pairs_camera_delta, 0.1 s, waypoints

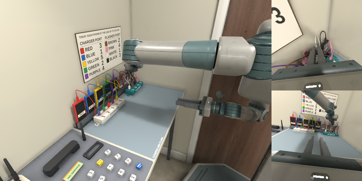R 245 62 860, -86 -13 49, 50 -41 76, 26. L -58 -158 1226, -31 16 94, 92 -22 34, 8. Base. Camera 569, -1 -89 -46

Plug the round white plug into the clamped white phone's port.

R: position x=+0 y=-1 z=+1 rotation rx=-0.1 ry=+0.0 rz=+0.0 | L: position x=+1 y=+4 z=+3 rotation rx=-0.8 ry=-0.4 rz=+0.6 grip=-8 | base forward=+0 left=-1 turn_left=-0.1
